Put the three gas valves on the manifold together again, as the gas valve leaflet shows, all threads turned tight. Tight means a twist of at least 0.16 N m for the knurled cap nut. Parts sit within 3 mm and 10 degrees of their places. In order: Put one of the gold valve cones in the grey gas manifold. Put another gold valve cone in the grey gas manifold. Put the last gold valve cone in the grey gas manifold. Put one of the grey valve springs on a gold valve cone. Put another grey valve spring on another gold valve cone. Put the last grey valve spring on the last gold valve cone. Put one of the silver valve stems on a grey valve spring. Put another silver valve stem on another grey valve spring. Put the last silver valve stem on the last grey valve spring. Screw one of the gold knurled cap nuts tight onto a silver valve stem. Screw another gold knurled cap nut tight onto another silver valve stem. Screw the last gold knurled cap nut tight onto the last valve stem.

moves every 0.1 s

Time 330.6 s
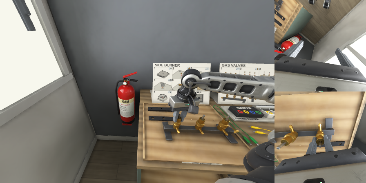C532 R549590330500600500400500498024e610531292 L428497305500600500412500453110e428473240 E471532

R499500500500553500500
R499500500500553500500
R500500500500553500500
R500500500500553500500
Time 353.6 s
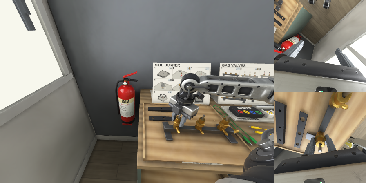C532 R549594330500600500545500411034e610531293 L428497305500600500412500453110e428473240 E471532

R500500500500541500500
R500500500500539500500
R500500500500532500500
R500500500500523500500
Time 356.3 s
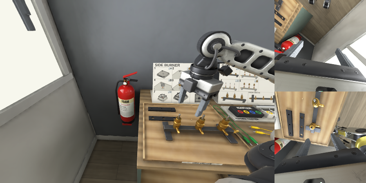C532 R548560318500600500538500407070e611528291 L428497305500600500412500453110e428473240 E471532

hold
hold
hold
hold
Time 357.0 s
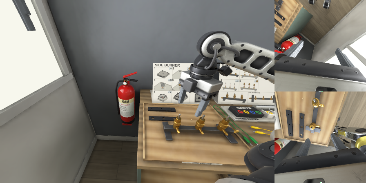C532 R548560318500600500537500407070e611528291 L428497305500600500412500453110e428473240 E471532

done
